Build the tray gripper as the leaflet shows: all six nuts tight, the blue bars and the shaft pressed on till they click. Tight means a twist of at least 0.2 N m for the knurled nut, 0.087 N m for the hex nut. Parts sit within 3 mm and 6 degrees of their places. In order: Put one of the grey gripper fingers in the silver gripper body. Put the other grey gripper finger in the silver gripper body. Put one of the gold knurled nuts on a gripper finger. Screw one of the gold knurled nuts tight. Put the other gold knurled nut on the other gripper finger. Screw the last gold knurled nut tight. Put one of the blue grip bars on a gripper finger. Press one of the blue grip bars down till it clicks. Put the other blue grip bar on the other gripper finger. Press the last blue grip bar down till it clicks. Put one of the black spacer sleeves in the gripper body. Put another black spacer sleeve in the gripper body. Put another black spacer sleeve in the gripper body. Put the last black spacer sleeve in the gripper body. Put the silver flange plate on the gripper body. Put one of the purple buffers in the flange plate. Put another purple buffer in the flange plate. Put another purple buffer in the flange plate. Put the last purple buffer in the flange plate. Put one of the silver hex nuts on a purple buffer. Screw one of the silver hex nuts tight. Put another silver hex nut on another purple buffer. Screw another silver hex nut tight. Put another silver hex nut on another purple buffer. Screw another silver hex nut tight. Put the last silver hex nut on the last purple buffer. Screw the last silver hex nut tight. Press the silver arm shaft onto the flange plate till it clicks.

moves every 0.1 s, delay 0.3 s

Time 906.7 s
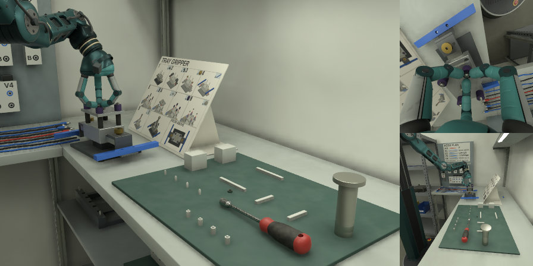C515 R429552525500600499403500524014t500485636i513508637m487508636e401495464

R500500500500481500500
R500500500501481500500
R500500500501481500500
R500500500500480500500
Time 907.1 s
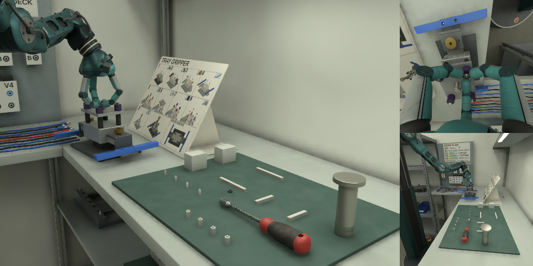C515 R429552525500600500400500497014t500485637i513508637m487508636e400499460

R500500500500481500500
R501500500500481500500
R500500500501481500500
R500500500501481500500
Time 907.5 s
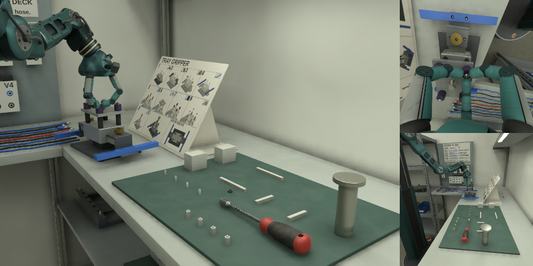C515 R429552525500600500405500469014t500485637i513508637m487508636e400502455

R500501499500481500500
R500500500500481500500
R500500500500481500500
R500500500500481501500
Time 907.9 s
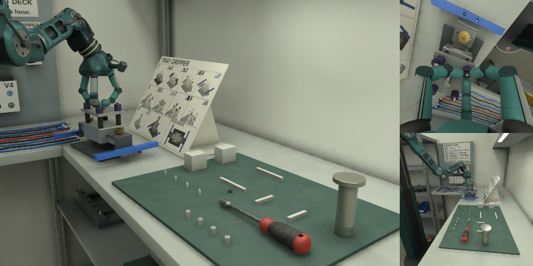C515 R429552525500600500417500444014t500485637i513508637m487508636e400505451

R500500500500481501500
R501500500501481500500
R501500500501483500500
R500500500500490500500
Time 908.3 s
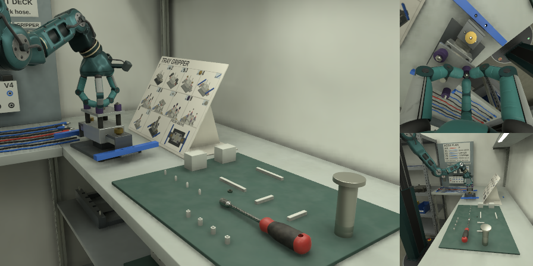C515 R429552525500600500435500424014t500485637i513508637m487508636e401507449

hold
hold
hold
hold
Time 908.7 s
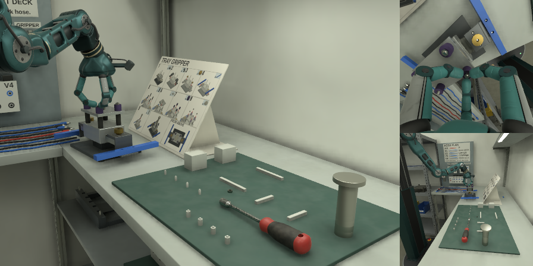C515 R429552525500600500454500411014t500485637i513508637m487508636e403507447

R500500499500514500500
R500500499500526500500
R500499500500521500500
hold
R500500501
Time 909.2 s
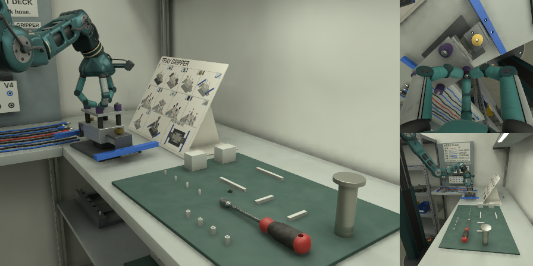C515 R429552525500600500448500414014t500485637i513508637m487508636e402507447

hold
Rt500503500i497499500m502499500
Rt500505500i496497500m504498500
Rt500505500
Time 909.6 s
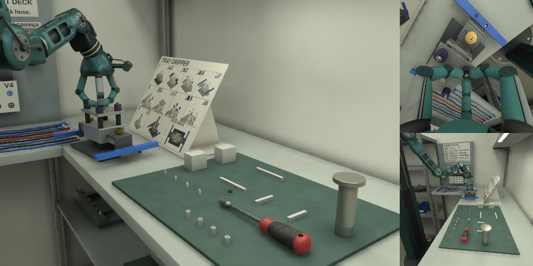C515 R429552525500600500434500425014t500485637i513508637m487508636e401507449

Rt500500499i495497500m504498500
Rt500502498i499499499m501500499
R499501499t500507495i492496494m507496495
Rt500512492i486492488m513492489
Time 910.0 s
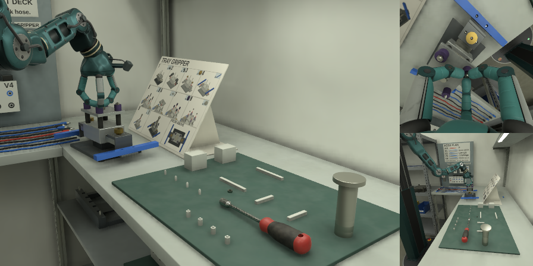C515 R429552525500600500434500425009t500487638i511506637m489506637e402506449

Rt500507495i490494492m509495492
Rt500506496m509495493
Rt500507496
Rt500507495i489494491m510494492
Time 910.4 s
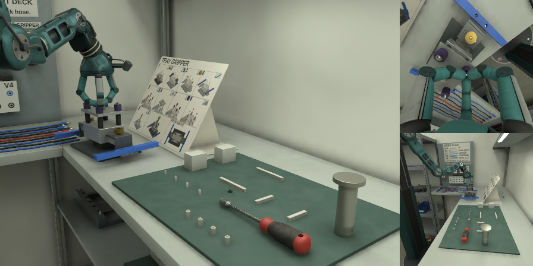C515 R429552525500600500434500425005t500489635i510505636m491505636e401507449

Rm511494491
Rt500508494i488493490
Rm512493490
R500501500500502500500t500509494i487493489
R500500500500508500500i486492488m513492489
R500500501500514500500t500510493m514492488
R500501501500517500500i485492487
R500501500500518500500t500511492i484491486m515491487
R500501500500519500500
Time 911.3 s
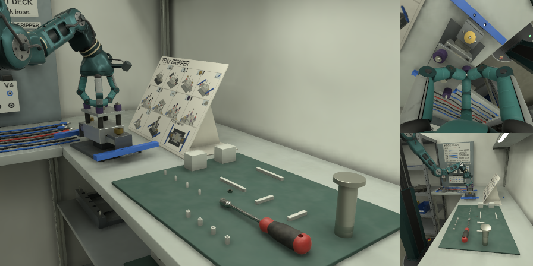C515 R429552525500600500429500430005t500490635i510506636m491505636e401506449

R500501500500519500500t500512491i483491485m516491485
R500501500500518500500
R500500500500517500500t500513490i482490483m517490484
R500500500500511500500
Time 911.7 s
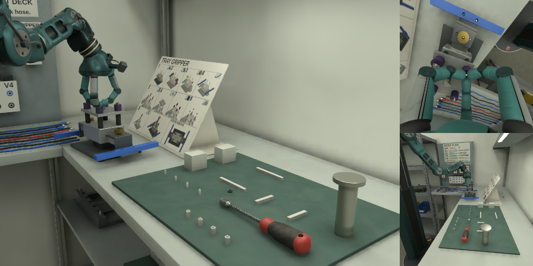C515 R429552525500600500413500451005t500490635i510506636m491505636e400505452

Ri481489483m518490483
R500500500500501500500t500514489i481489482m519489482
Ri480489481
Rt500511491i484491486m516491486
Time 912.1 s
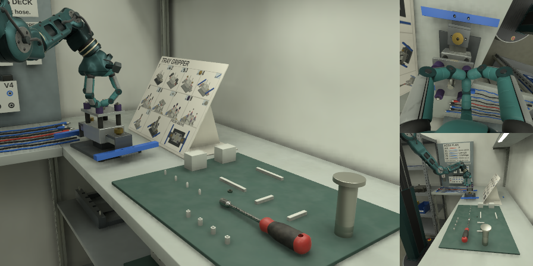C515 R429552525500600500405500468005t500490635i510506636m491505636e400503455

Rt500504497i494497496m506497496
Rt500499500i501500500m499500500
Rt500498500m499501500
Rt500497500i502501500m498501500
Rt500497500i503502500m497502500
hold
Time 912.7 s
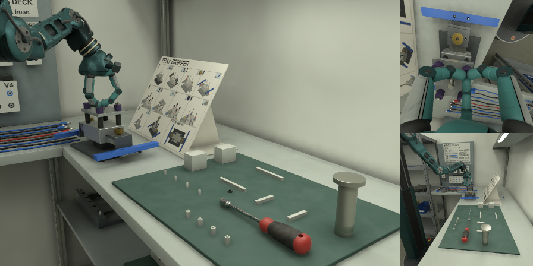C515 R429552525500600500405500468005t500489635i510506636m491505636e400503455

hold
R500500500
Rt500499501
hold
Rm500500501
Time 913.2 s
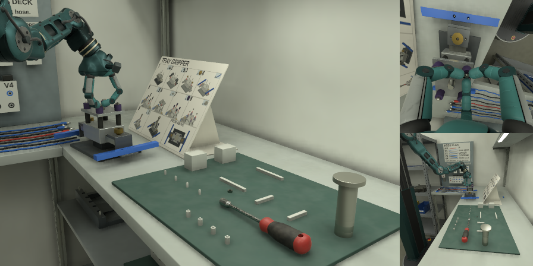C515 R429552525500600500405500468012t500486635i513507636m487507636e400503455

hold
Rt500503500i498499500m502499500
Rt500505500i496498500m504497500
Rt500505500
Rt500505500i496498500m504498500
Rt500500499i499500500m501500500
R500501500t500503497i495497496m505497496
Rt500504497i494497496m506497496
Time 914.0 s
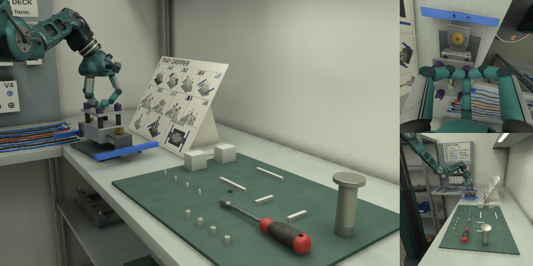C515 R429552525500600500405500468007t500489637i510506637m490506637e400503455

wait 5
R500501500500502500500
R500501500500508500500
R500501500499514500500
R500501500499517500500
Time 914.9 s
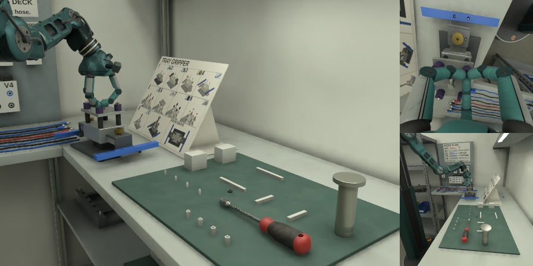C515 R429552525500600501405500468005t500490636i510506637m491505637e400503455

R500501500500518500500t500505497i493496495m507496495
R500502500500519500500
R500502500500519500500i491495494m508495494
R500502500500519500500t500506496i490495493m509495493
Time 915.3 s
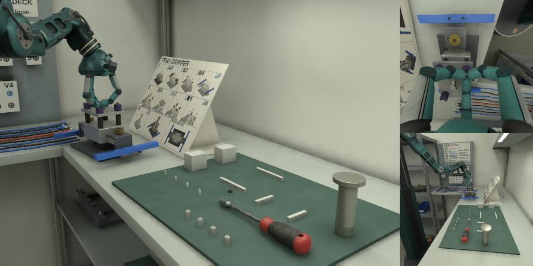C515 R429552525500600500401500484006t500490637i510506637m491505637e400501458

R500502500500517500500
R500502500499511500500t500508495i489494492m511494492
hold
Ri488493491m512493491
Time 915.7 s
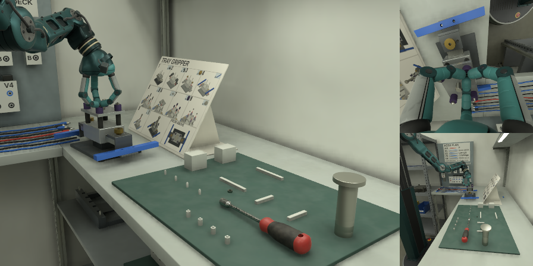C515 R429552525500600501401500510006t500489637i510506637m490506637e400497462

Rt500509494i487493490m513493490
Rt500507495i490494492m510494492
Rt500502499i496498498m504498498
Rt500499500i501500500m499500500
Rt500498500i501501500m499501500
Rt500497500i502501500m498501500
Rt500497500i503502500m497502500
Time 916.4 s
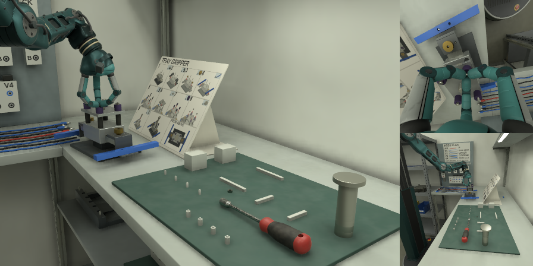C515 R429552525500600500402500520006t500489637i510506637m490506637e400496463

Rt500497500i503502500m497502500
hold
hold
hold
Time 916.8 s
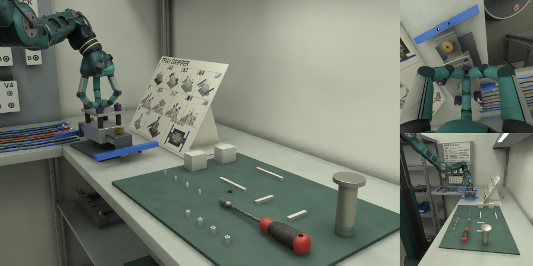C515 R429552525500600500402500520010t500487637i512507637m489506637e400496463

hold
hold
hold
R499500501
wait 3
R500491500t500496500i503502500m497502500
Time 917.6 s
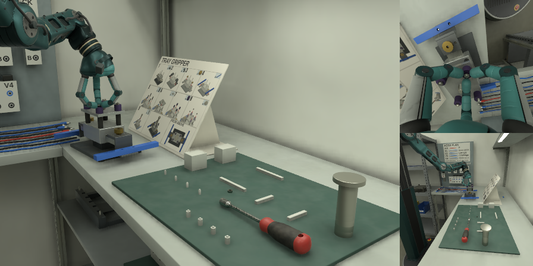C515 R429552525500600500402500520015t500485637i514508637m487508637e400495464

R501482499
R504474496i501501500m498501500
R508472490t500500499
R518480478t500501500
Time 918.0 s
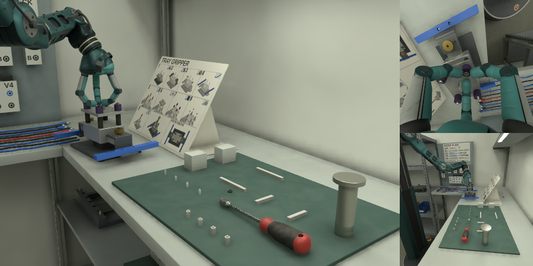C515 R428550525500600500402500520018t500483637i515509637m485508637e400495464

R527491466t500501500
R533497459
R534498458
R532498458500499500500
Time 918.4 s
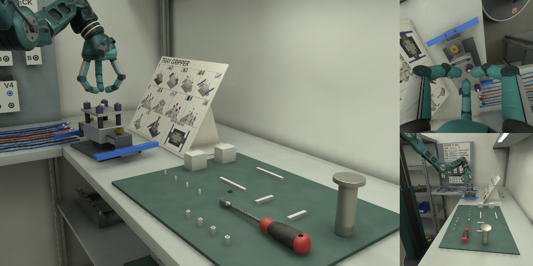C515 R434541519500600500402500520020t500482637i516509637m484509637e402498461

R530498458
R528499457499499500500
R526499456
R523499454
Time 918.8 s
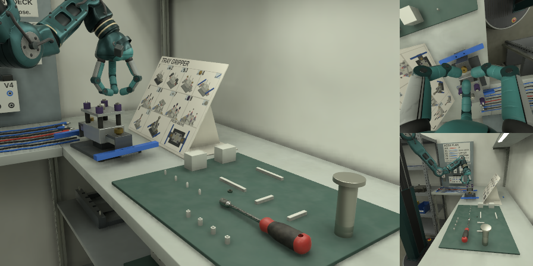C515 R447539502500600501402500519020t500482637i516509637m484509637e407505449

R521499452
R519499451500499500500
R517500451
R515500452
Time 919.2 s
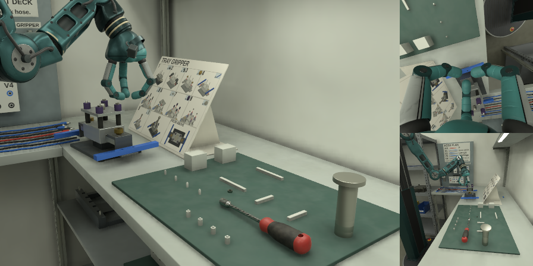C515 R457539483500600500402500518020t500482637i516509637m484509637e409511437

R513500455
R510500464499499499500
R507500474
R503500487
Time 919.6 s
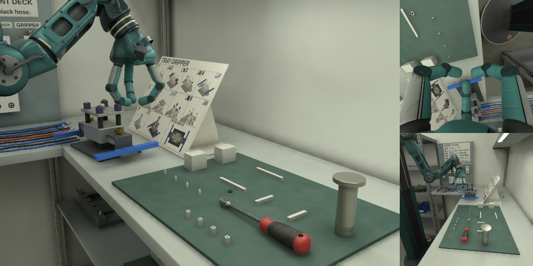C515 R464539462499600501402499517020t500482637i516509637m484509637e409515425

R501500496
hold
hold
B504500500
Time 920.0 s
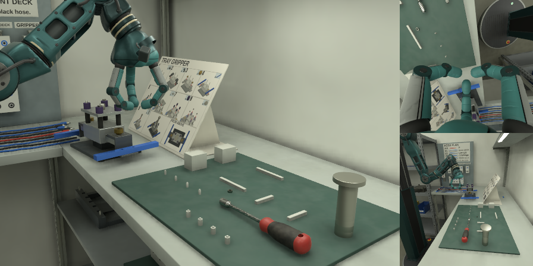C515 R466539453500600500401500517020t500482637i516509637m484509637e407517419

B516500500
B532500500
B546500500
B552500500
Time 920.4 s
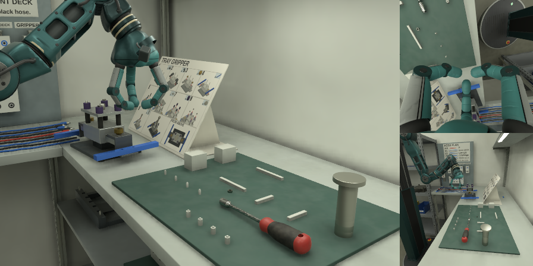C515 R467539453500600500401500517020t500482637i516509637m484509637e407517420

B551500500
B541500501
B526500501
B510500497
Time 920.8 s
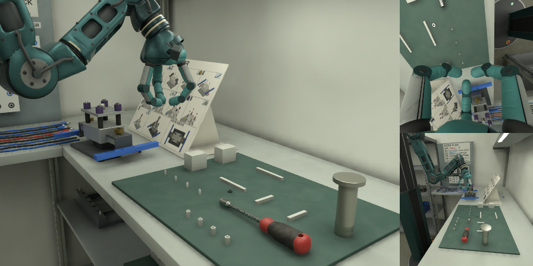C515 R483539464500600500401500517020t500482637i516509637m484509637e421517428

B501500485
B498500467
R500500499 B499500449
R504501500 B500500438
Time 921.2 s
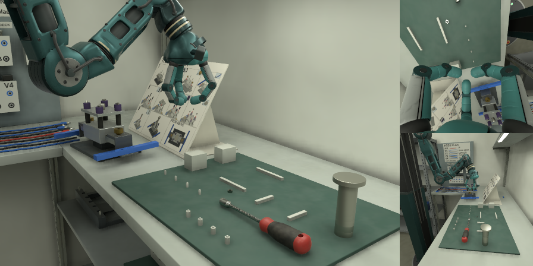C515 R492539469500600499401500517020t500482637i516509637m484509637e432517435

B500500435
B500500441
B500500453
B500500471
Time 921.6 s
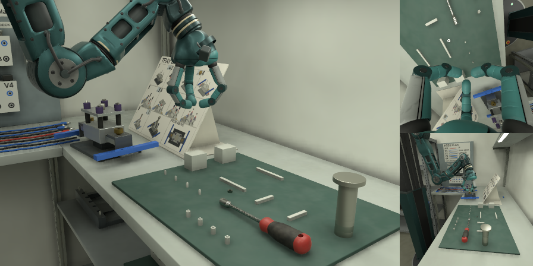C515 R499539454500600500405500531020t500482637i516509637m484509637e434517430

R499500501
R500501502
hold
hold
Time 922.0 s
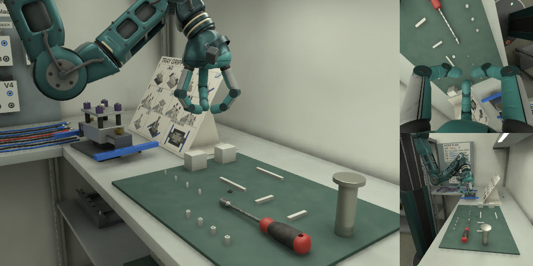C515 R503539441500600500409500542020t500482637i516509637m484509637e437517425

hold
hold
R504507502500499500500
R510515506500497500500
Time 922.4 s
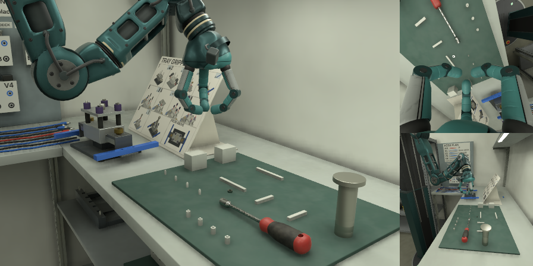C515 R503539442500600500409500542020t500482637i516509637m484509637e437517425

R517526510500495500500
R521535513500494500500
R521541514500493500500
R518542513501493499500
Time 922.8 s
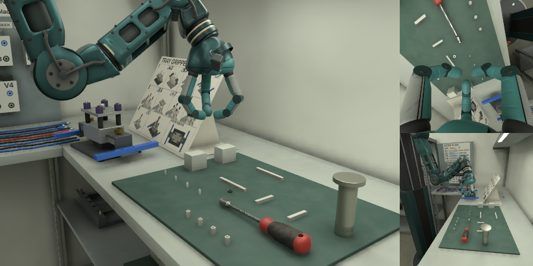C515 R505543443500600500408500540020t500482637i516509637m484509637e437517425

R514542512501492499500
R511541511501493499500
R508534509500494499500
R505524506500496499500
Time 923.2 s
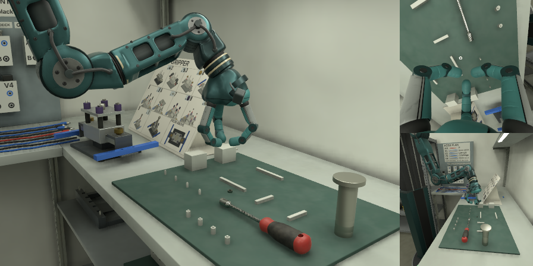C515 R514560449499600500405499530020t500482637i516509637m484509637e439516426

R502512503
R500504501501499499500
hold
hold
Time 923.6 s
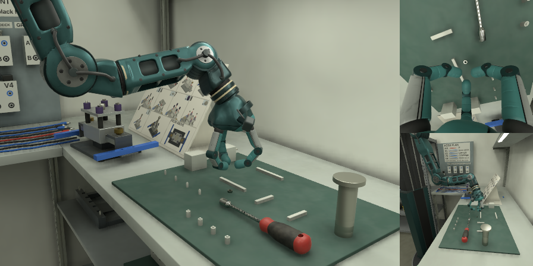C515 R516572452499600499403499523020t500482637i516509637m484509637e440515427

hold
hold
R501508500
R501515500
R501521500
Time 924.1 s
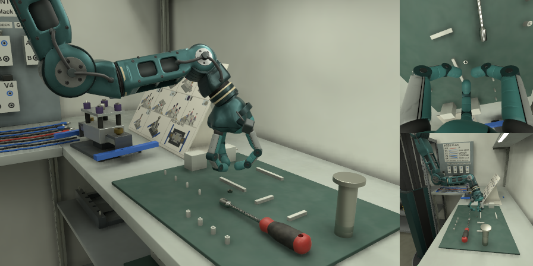C515 R516573452500600500403500522020t500482637i516509637m484509637e440516426

R502523500
R501522500
R501519500
R500515500
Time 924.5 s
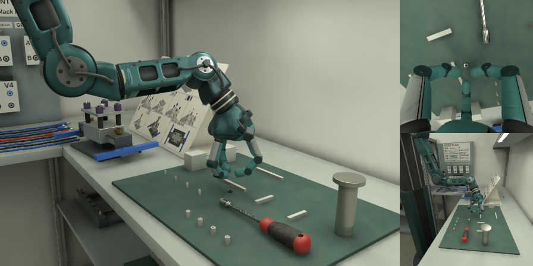C515 R517578452500600500403500523020t500482637i516509637m484509637e440515427

R499510500
R499506501
hold
Rt500498502
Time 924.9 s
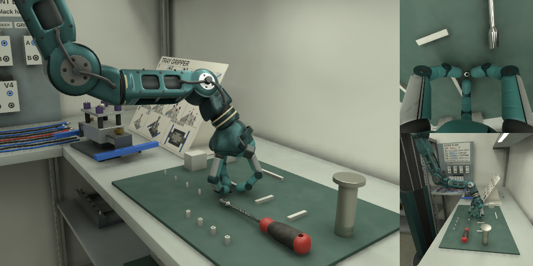C515 R517586452500600500403500523020t500482636i516509637m484509637e442515427

hold
Rt500497503
R499502502
Rt500496503
